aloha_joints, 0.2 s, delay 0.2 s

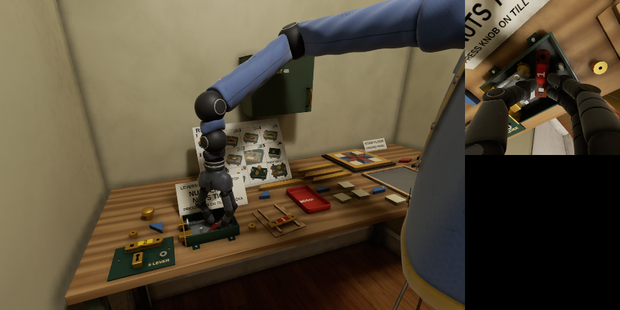R joints 93 19 -116 109 -62 -6 -24, 648 15 40, 1 5 -100, -93 -36 -3, 17, tips 0 -20 177, 15 18 178, -15 19 178. Torso joints 723. Base. Camera 160 427 484, 66 -68 -34, -73 -68 -5
[1.627, 0.333, -2.030, 1.898, -1.085, -0.099, -0.412, 0.11, 0.000, -0.020, 0.177, 0.015, 0.018, 0.178, -0.015, 0.019, 0.178, 0.723, 0.000, 0.000, 0.000]

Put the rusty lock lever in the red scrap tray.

[1.611, 0.330, -2.036, 1.886, -1.076, -0.113, -0.421, 0.11, 0.000, -0.020, 0.177, 0.015, 0.019, 0.178, -0.015, 0.019, 0.178, 0.723, 0.000, 0.000, 0.000]
